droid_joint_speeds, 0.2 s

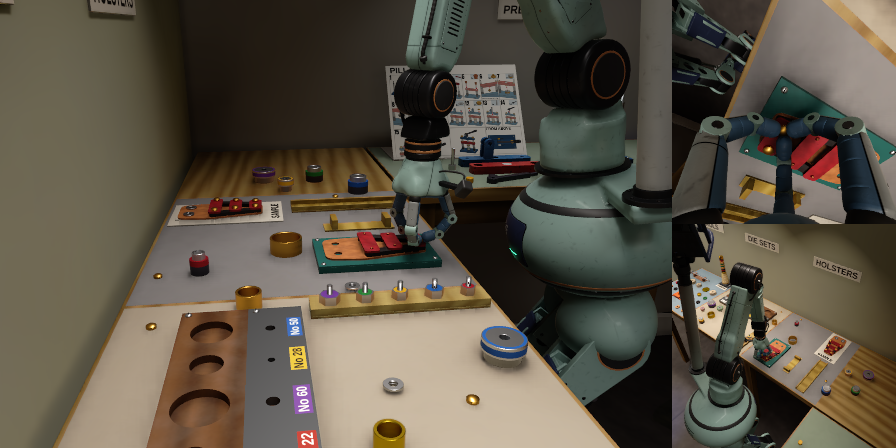R joints -32 22 139 -18 14 33, 250 172 29, 0 0 -100, 96 28 0, 9, tips 0 -13 131, 10 6 131, -11 6 130. Torso joints 272. Base. Camera 271 1074 379, 13 -93 -33, -99 -13 0

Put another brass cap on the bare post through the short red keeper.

[0.00, 0.01, 0.00, -0.01, -0.01, 0.01, 1.00, 0.000, -0.012, 0.010, 0.019, 0.012, 0.014, -0.020, 0.010, 0.012, 0.000, 0.000, 0.000, 0.00]
